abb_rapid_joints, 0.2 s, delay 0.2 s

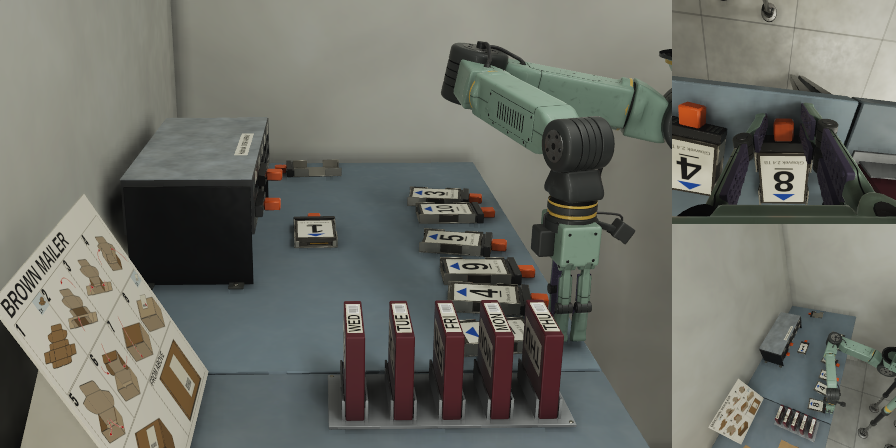R joints -3 101 -90 120 -81 85 -79, 414 373 27, 0 0 -100, -36 93 0, 39. Torso joints 617. Base. Camera 437 1551 549, 23 -92 -32, -97 -24 0
MoveAbsJ [-2.9,100.7,-90.2,120.3,-80.8,84.7,-78.5], vmax, fine, tool0;
g_MoveTo 38.9;
Set_torso [617.3];
Set_base [0.0,0.0,0.0];

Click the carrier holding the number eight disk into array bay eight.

MoveAbsJ [-2.8,100.1,-91.2,120.0,-81.8,84.1,-79.0], vmax, fine, tool0;
Set_base [0.1,0.0,0.0];
